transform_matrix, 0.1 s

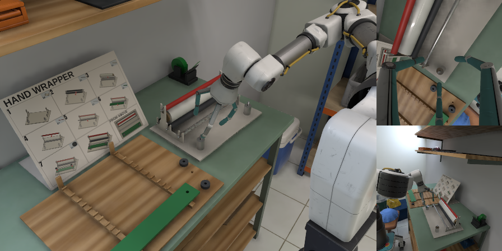R 513 -131 944, 36 3 -93, -93 -6 -36, 93, tips 0 -52 199, 46 27 199, -46 27 200. Base. Camera -79 510 1616, 57 -54 -62, -68 -73 1
matrix: 0.070 -0.929 0.362 0.513 -0.998 -0.064 0.027 -0.131 -0.002 -0.363 -0.932 0.944; gripper: 0.093; thumb: 0.000 -0.052 0.199; index: 0.046 0.027 0.199; middle: -0.046 0.027 0.200
base: 0.000 0.000 0.000

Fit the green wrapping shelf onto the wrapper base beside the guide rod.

matrix: 0.087 -0.951 0.297 0.482 -0.996 -0.084 0.025 -0.066 0.001 -0.298 -0.954 0.944; gripper: 0.092; index: 0.045 0.026 0.200
